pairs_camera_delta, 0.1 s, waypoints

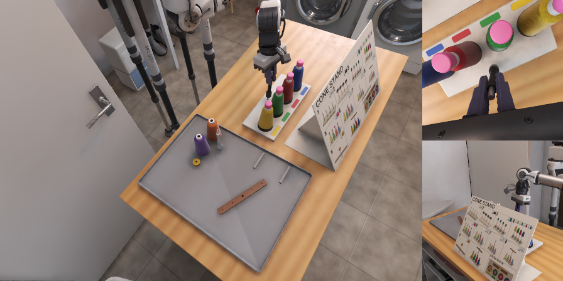R 218 -224 899, 22 60 77, -76 60 -25, 12. Base. Camera 820, -11 -50 -86

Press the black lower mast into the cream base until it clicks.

position x=+0 y=+2 z=+4 rotation rx=-0.2 ry=+0.0 rz=+0.1 grip=-11 | base forward=+0 left=+0 turn_left=+0.0
